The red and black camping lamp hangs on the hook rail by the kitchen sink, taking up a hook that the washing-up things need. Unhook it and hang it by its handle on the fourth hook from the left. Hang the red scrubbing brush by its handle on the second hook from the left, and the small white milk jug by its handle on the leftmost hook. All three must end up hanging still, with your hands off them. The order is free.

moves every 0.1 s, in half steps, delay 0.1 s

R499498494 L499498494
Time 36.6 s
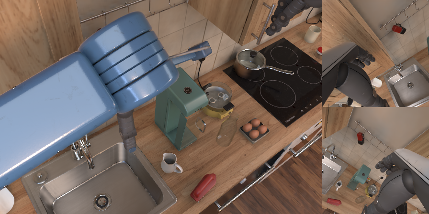C553 R584607369501600499442501581136t521485675i530648677m506649678r482650673l460647646e698601356 L482618331500600500558500418136t521515675i530352677m506351678r482350673l460353646e413586237

R499502494 L499502494
R499512494e496514503 L499512494e501518504
R499526494e495530505 L499528496e501534504
R499538496e495542505 L499540496e501546504
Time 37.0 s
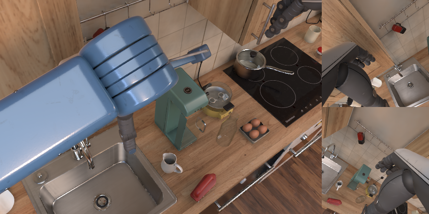C553 R584611369501600499441501581136t521485675i530648677m506649678r482650673l460647646e699604356 L482621330500600499558500418136t521515675i530352677m506351678r482350673l460353646e413589237

R499548496e498546502 L499550496e498550502
R499546496e500544500 L499548496e498548502
R499542496e498542502 L499544496e500546502
R499538494e496542503 L499538494e500546502
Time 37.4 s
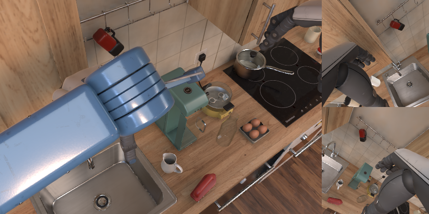C553 R583621369501600499441501581136t521485675i530648677m506649678r482650673l460647646e699613356 L481632331500600499558500418136t521515675i530352677m506351678r482350673l460353646e413598237

R501542494e495546505 L501542492e501550504
R499540494e495544505 L499540494e501546504
R499540494e496542503 L499540496e501546504
R499540496e496544503 L499542496e501548504
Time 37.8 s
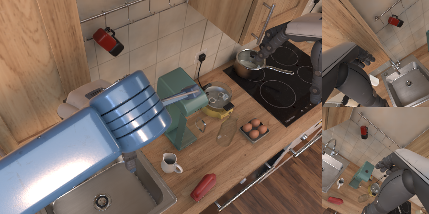C553 R584630369501600499441501581136t521485675i530648677m506649678r482650673l460647646e699622356 L482641331500600500558500418136t521515675i530352677m506351678r482350673l460353646e413608237

R499542496e497546505 L499544496e501550504
R499540496e495544505 L499540496e500546502
R499530494e491540508 L499530496e502540502
R499516494e491528508 L499518494e502526502
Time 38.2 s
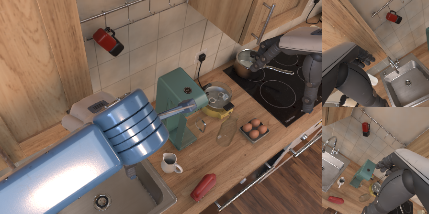C553 R584638369501600499442501581136t521485675i530648677m506649678r482650673l460647646e699630356 L482649331500600499558500418136t521515675i530352677m506351678r482350673l460353646e413615237

Le500512502
hold
L501498494
hold
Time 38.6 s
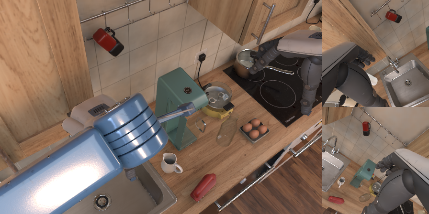C553 R583639369501600499442501581136t521485675i530648677m506649678r482650673l460647646e698633356 L481650331500600500558500418136t521515675i530352677m506351678r482350673l460353646e413618237

hold
R498502500494504503500t500503501i500497501m500497500r500497500l500498501
R497504505487510506500t500506501i500494501m500493500r500493500l500495503
R493508509479516510500t500509501i500491501m500490500r500491500l500493504
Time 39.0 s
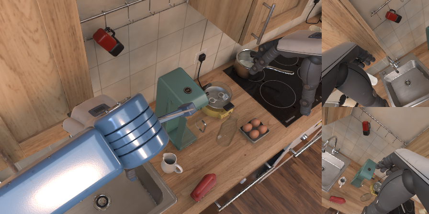C553 R583640370498600494444504583136t521487676i530645678m506646678r482646673l460645647e699634356 L482650331500600500558500418136t521515675i530352677m506351678r482350673l460353646e413618237

R492508513476520512500t500510500i500490500m500489500r500490500l500494503
R492510513474520512500t500510500i500490500m500489500r500490500l501493503
R492512513472520513500t500511500i500490500m500489500r500489500l501493503
R490514514472520513500t500511500i500490500m500489500r500489500l500494502
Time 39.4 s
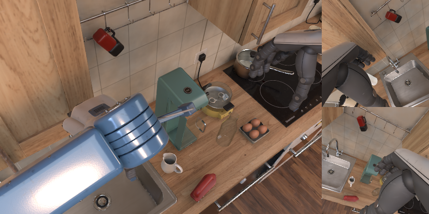C553 R581643372487596476456517588110t521500677i530632678m506632678r482633673l462633653e700636356 L482650331500600499558500418136t521515675i530352677m506351678r482350673l460353646e413618237

R488514514474522512500t500511500i500489500m500489500r500489500l499494502
R486512514474522512500t500511500i500489500m500489500r500489500l499493501
R484514515474522512500t500505500i500497500m500495500r500494500l499497500
R482514515474522512500t500508500i500497500r500495500l499498499
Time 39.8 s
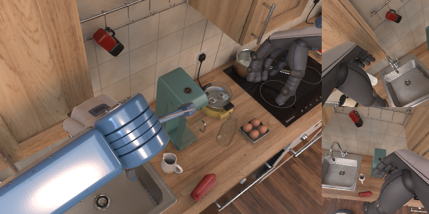C553 R577646376473587460468532589085t521513677i530620678m506619678r482620673l462619657e701638355 L482650331500600500558500418136t521515675i530352677m506351678r482350673l460353646e413618237

R480516515474522512500t500499500m500499500r500499500l499506498
R478518516474522512500t500502500i500496500m500496500r500496500l499504498
R476520516473522510500t500501500i500499500m500499500l500500499
R474518516473522510500t501515499i500494499m500497499l500495500
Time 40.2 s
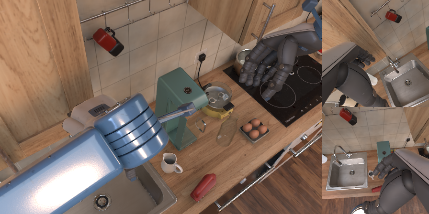C553 R572649379459575448479548585081t522515677i530618678m506617678r482617673l461623655e701640355 L482650331500600500558500418136t521515675i530352677m506351678r482350673l460353646e413618237

R472520517474522512500t500501500i500499500m500499500l500500499
R470520517476522512500t500503500i500498500m500498500l500499500
R468522517474522512500t499495500l500499500
R464522518473522510500
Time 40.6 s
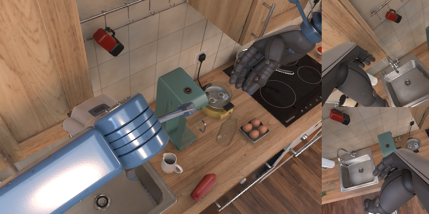C553 R565653384444559442487563577074t522520676i530615678m506616678r482616673l461620655e701642355 L482650331500600500558500418136t521515675i530352677m506351678r482350673l460353646e413618237

R462524518473522510500
R461524521473524510500
R459524519473524510500
R459524519475524510500e484504513
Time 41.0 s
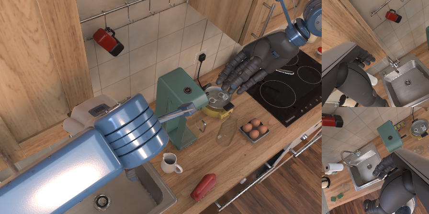C553 R557658388432545442493575566076t521518676i530615678m506616678r482616673l461619655e699643357 L482650331500600500558500418136t521515675i530352677m506351678r482350673l460353646e413618237

R457524519475524510500e484500513
R455524520473524510500e481508517
R454526518473524510500e477510518
R453526520473524510500
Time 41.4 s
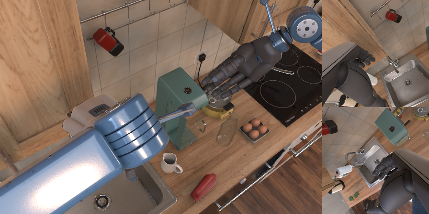C553 R546663394418525448497588548076t521518676i530615678m506616678r482616673l461619655e696645360 L482650331500600500558500418136t521515675i530352677m506351678r482350673l460353646e413618237

R453524520473524510500
R452524518473524509500
R453526520473524509500
R450524518473524509500
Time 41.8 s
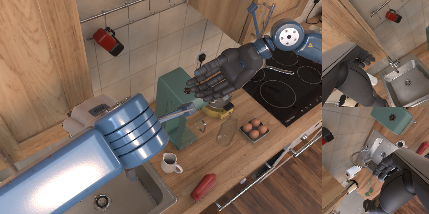C553 R535668401409509459497595530076t521518676i530615678m506616678r482616673l461619655e691647363 L482650331500600499558500418136t521515675i530352677m506351678r482350673l460353646e413618237

R450526518473524509500
R450524518475524508500
R453524520475524508500
R454522518473524510500
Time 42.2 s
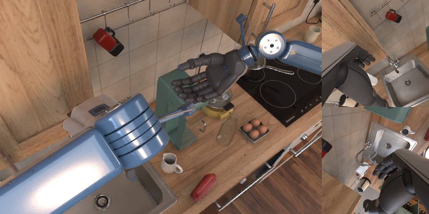C553 R525674407403497475494599511076t521518676i530615678m506616678r482616673l461619655e686650367 L482650331500600499558500418136t521515675i530352677m506351678r482350673l460353646e413618237

R454522518473524510500
R454522518473524509500
R454520518473524509500
R456520517473524509500
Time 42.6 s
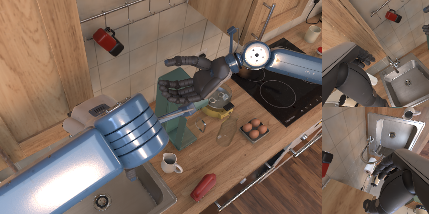C553 R516678412401487492488599495076t521518676i530615678m506616678r482616673l461619655e682653369 L482650331500600499558500418136t521515675i530352677m506351678r482350673l460353646e413618237

R456520515473524509500e461506521
R458518517473524507500
R458514517473524507500
R460514517475524508500
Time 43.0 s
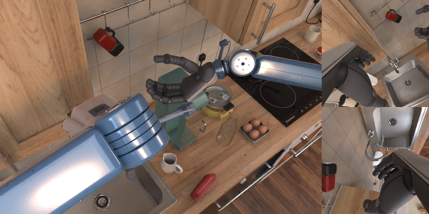C553 R507683418403481512479595478076t521518676i530615678m506616678r482616673l461619655e676655373 L482650331500600499558500418136t521515675i530352677m506351678r482350673l460353646e413618237

R460514515475524508500
R462514516473524509500
R462512516473524509500
R464512518473524509500
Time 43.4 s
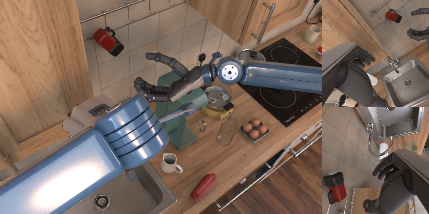C553 R499687424408479534467587464076t521518676i530615678m506616678r482616673l461619655e668654376 L482650331500600499558500418136t521515675i530352677m506351678r482350673l460353646e413618237

R464508516475522506500
R470506513477520506500
R473502509481518505500 L499498494
R475504508481516505500
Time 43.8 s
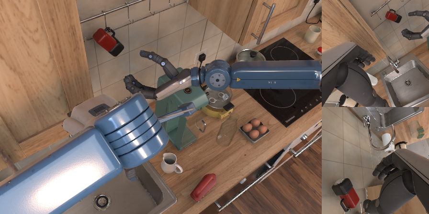C553 R492690430417482553454576455076t521518676i530615678m506615678r482616673l461619655e656640381 L482651331500600499558500418136t521515675i530352677m506351678r482350673l460353646e413618237

R474502512479518506500
R472506517475522506500
R469500521475524506500
R469502523477522506500
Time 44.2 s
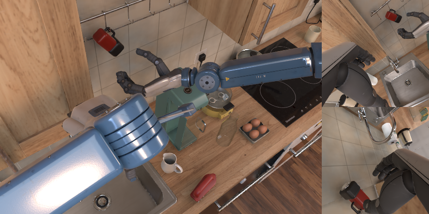C553 R488692435426486566444567451076t521518676i530615678m506615678r482616673l461619655e646627382 L482650330500600499558500418136t521515675i530352677m506351678r482350673l460353646e413618237

R473498521481518505500
R478496516485514505500e458502505
R489496506490508502500e477514506
R498498498e487514504
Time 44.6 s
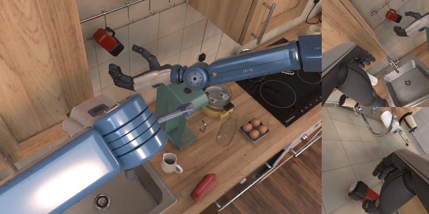C553 R483693441435493576435557450076t521518676i530615678m506615678r482616673l461619655e634621382 L481651330500600499558500418136t521515675i530352677m506351678r482350673l460353646e413618237

Re492512503
hold
R498496498
R486498511
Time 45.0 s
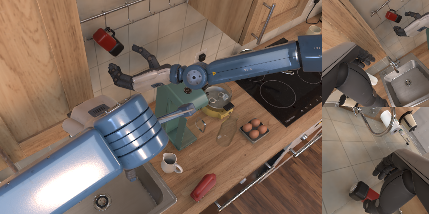C553 R483692441435493576435557450076t521518676i530615678m506615678r482616673l461619655e634621382 L482650330500600500558500418136t521515675i530352677m506351678r482350673l460353646e413618237

R474500527
R464500538500500498500
R461500543
R465496536500500498500
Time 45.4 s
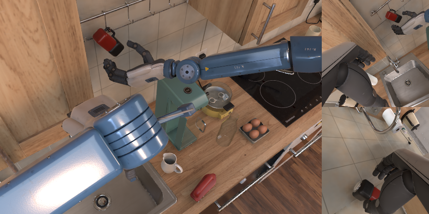C553 R477693448435494576436558450076t521518676i530615678m506615678r482616673l461619655e630625384 L481650330500600500558500418136t521515675i530352677m506351678r482350673l460353646e413618237

R474494529
R475490522
R481494519
R487494510
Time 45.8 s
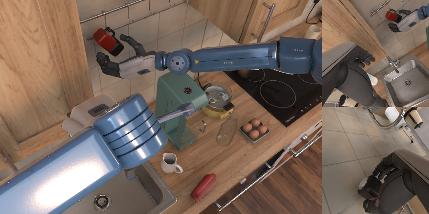C553 R471693456435495576436558450076t521518676i530615678m506615678r482616673l461619655e624631385 L481651330500600500558500418136t521515675i530352677m506351678r482350673l460353646e413618237

hold
hold
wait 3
R501494494
R500492490
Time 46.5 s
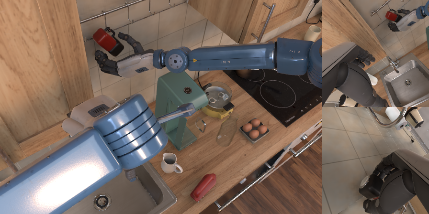C553 R470692457435495576436558450076t521518676i530615678m506615678r482616673l461619655e623633385 L481650330500600500558500418136t521515675i530352677m506351678r482350673l460353646e413618237

R498492490
hold
hold
hold
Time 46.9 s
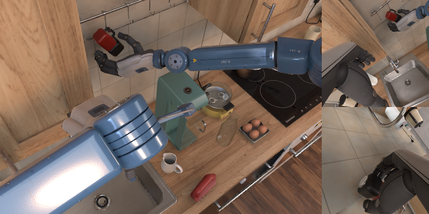C553 R470692457435495576436558450076t521518676i530615678m506615678r482616673l461619655e623632385 L481650330500600500558500418136t521515675i530352677m506351678r482350673l460353646e413618237

Rt500502500i500498500m500498500r500498500l500498500
Rt500505500i500495500m500495500r500495500l500496500
Rl500496500
Rt500505500i500495500m500495500r500495500l500496500
Rt500504500i500495500m500495500r500495500l500495500
Ri500495500m500495500r500495500
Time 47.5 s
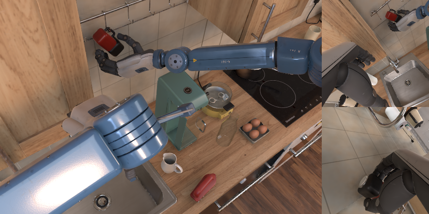C553 R470692457435495576436558450066t521523676i530610678m506610678r482611673l461614655e623632385 L481650330500600499558500418136t521515675i530352677m506351678r482350673l460353646e413618237

Rt500503500i500495500m500495500r500495500l500496500
Rt500503500i500495500m500495500r500495500l500495500
Rt500503500i500495500m500495500r500495500
Rt500503500i500495500m500495500r500495500l500495500
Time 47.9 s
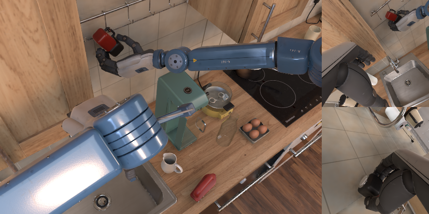C553 R470692457435495576436558450055t521527676i530603678m506603678r482604673l461608655e623632385 L481650330500600500558500418136t521515675i530352677m506351678r482350673l460353646e413618237

Rt500499500i501500500m500495500r500495500l500495500
Rt500507499i500496499m500499499r500495500l500494500
Rt501520497i500491498m500497499r500497500
Rt502531493i499485496m500495498r500497499
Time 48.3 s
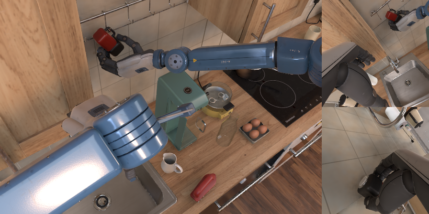C553 R470692457435495576436558450053t522527676i530601678m506601678r482599673l461601655e623632385 L481651330500600499558500418136t521515675i530352677m506351678r482350673l460353646e413618237

Rt502531493i499484496m500493498r500496499
Rt502531493i499482496m500491498r500495499l500498500
Rt501530493i500481496
hold
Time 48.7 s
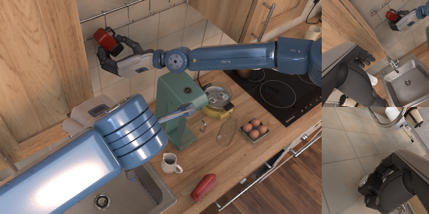C553 R470692457435495576436558450050t522530676i529601678m506601678r482599673l461600655e623632385 L481650330500600500558500418136t521515675i530352677m506351678r482350673l460353646e413618237

hold
R494492491495500507500
R489488486490500514500
R485484484487502520500
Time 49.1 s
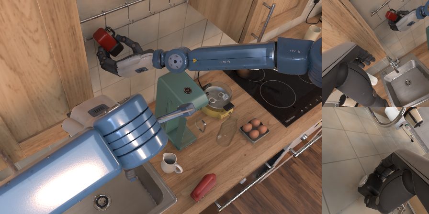C553 R469692456435495576435556449050t522529676i530601678m506600678r482599673l461598655e623634385 L481650330500600500558500418136t521515675i530352677m506351678r482350673l460353646e413618237

R485480482484502525500
R485482480482500527500
R485482482484500527500
R483480483484500527500t500531492i499482496r501495499
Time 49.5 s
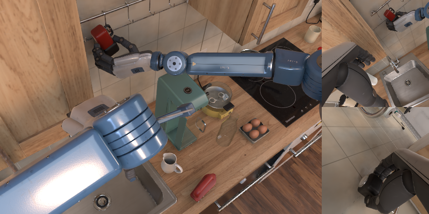C553 R465689453438494578426535443050t522529676i530601678m506600678r482599673l461598655e627654386 L481650330500600500558500418136t521515675i530352677m506351678r482350673l460353646e413618237

R483478481484500527500
R483482481484500527500
R487482480486500525500
R500488474491500518500
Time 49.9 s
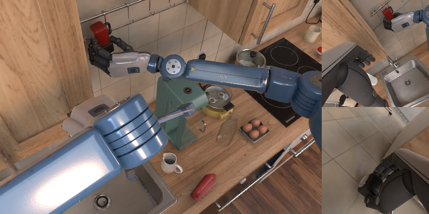C553 R462686451440493580420513441050t522529676i530601678m506600678r483599673l461598655e626673383 L481650331500600500558500418136t521515675i530352677m506351678r482350673l460353646e413618237

R511490466498500511500
R520492460
R527492455e520492501
R535496452502500502500t499531493e529484501
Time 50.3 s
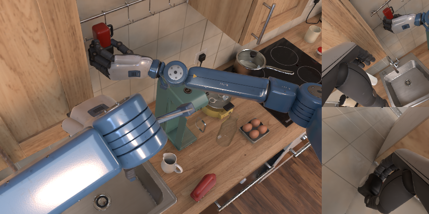C553 R465685445441492580420506441050t522529676i530601678m506600678r483599673l461598655e632674383 L481651330500600499558500418136t521515675i530352677m506351678r482350673l460353646e413618237

R543500452501502504500e538498496
R558508482503506508500e542532487
R572514518506510513500e545564476
R581514545506508511500e546578470
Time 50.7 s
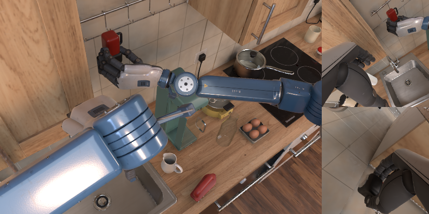C553 R476686439444488582417504444050t522529677i530601678m506600678r483599673l461598655e643677380 L481650330500600500558500418136t521515675i530352677m506351678r482350673l460353646e413618237

R580506554505504505500e543580467
R569498547e532566470
R552494530502502498500e520530485
R537490518499500496500e517478503
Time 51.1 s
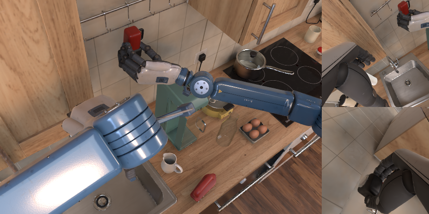C553 R490687449446484583416502445050t522529677i530601678m506600678r483599673l461598655e651687375 L482651331500600499558500418136t521515675i530352677m506351678r482350673l460353646e413618237

R533488515e518444513
R533490517499498496500e517432515
R538490524499498494500e519420515
R546488531497496494500t498531492e515414516
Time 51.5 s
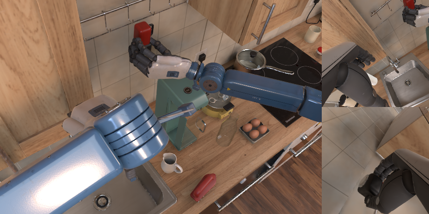C553 R498686454445486582417504445050t522529677i530601678m506600678r483599673l461598655e658679376 L481650330500600500558500418136t521515675i530352677m506351678r482350673l460353646e413618237

R544488535497494494500e512414512
R531492538495494495500e490422516
R512490537495496495500e476434516
R499492520e470462515
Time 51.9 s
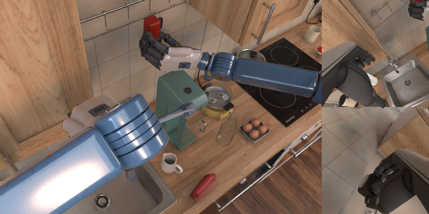C553 R507685462441489580419506441050t521529677i530601678m506600678r482599673l461598655e662662378 L482650331500600499558500418136t521515675i530352677m506351678r482350673l460353646e413618237

R494494503500500498500
R497496494
hold
hold
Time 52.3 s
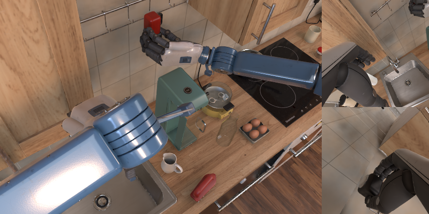C553 R506685465440491579420506440050t521529676i530601678m506600678r482599673l461598655e660657379 L481651331500600499558500418136t521515675i530352677m506351678r482350673l460353646e413618237

hold
R501498496
R501498496
hold
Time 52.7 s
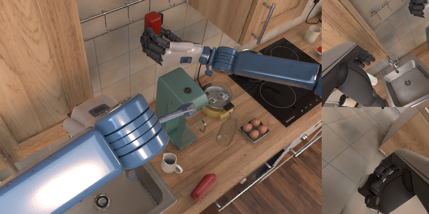C553 R507685465440491580420506440050t521529676i530601678m506600678r482599673l461598655e660657379 L482650331500600499558500418136t521515675i530352677m506351678r482350673l460353646e413618237

hold
hold
hold
R486496511498502502500
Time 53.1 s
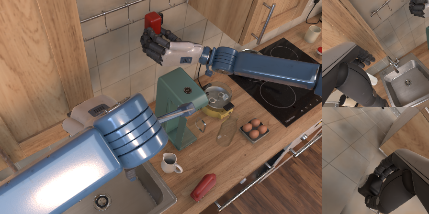C553 R507685465440491580420506440050t521529676i530601678m506600678r482599673l461598655e660657379 L481651331500600499558500418136t521515675i530352677m506351678r482350673l460353646e413618237

R474496525497502505500
R467496532
R469496534
R473498531502500498500
